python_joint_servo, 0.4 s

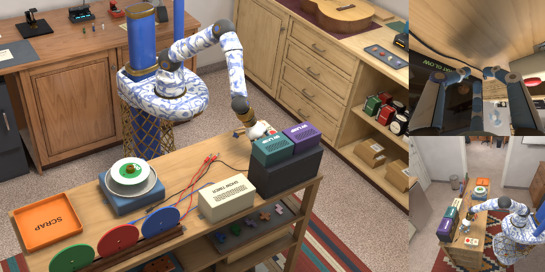R joints -27 45 -38 103 -97 -42 18, 619 71 50, 42 32 -85, -20 95 25, 27, tips 0 -21 146, 18 11 146, -18 11 146. Torso joints 542. Base. Camera 1528 -1180 1385, -55 53 -64, 66 75 5
arm.servo_j([-0.471, 0.784, -0.659, 1.795, -1.695, -0.738, 0.318])
arm.gripper.move(0.027)
arm.move_thumb(0.000, -0.021, 0.146)
arm.move_index(0.018, 0.011, 0.146)
arm.move_middle(-0.018, 0.011, 0.146)
torso.move(0.542)
base.move(0.000, 0.000, 0.000)

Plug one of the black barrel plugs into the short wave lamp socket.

arm.servo_j([-0.523, 0.922, -0.663, 1.532, -1.831, -0.780, 0.577])
arm.gripper.move(0.025)
arm.move_thumb(0.000, -0.020, 0.146)
arm.move_middle(-0.018, 0.010, 0.147)
